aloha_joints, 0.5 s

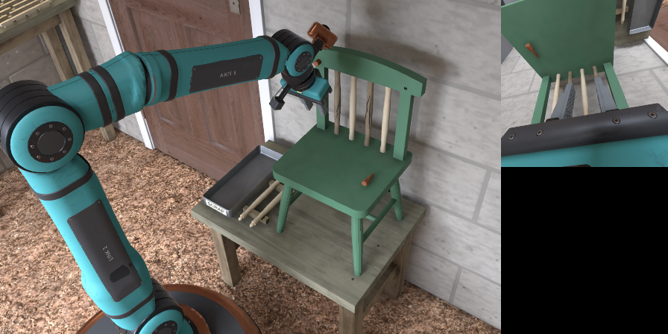R joints 31 -8 115 5 49 -13, 577 -296 460, 38 -16 -91, 36 93 -1, 35. Camera -439 -550 1242, 67 30 -68, 32 -94 -11
[0.545, -0.134, 2.007, 0.087, 0.848, -0.225, 0.31]

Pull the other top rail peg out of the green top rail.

[0.399, -0.071, 1.821, 0.025, 0.886, -0.052, 0.31]
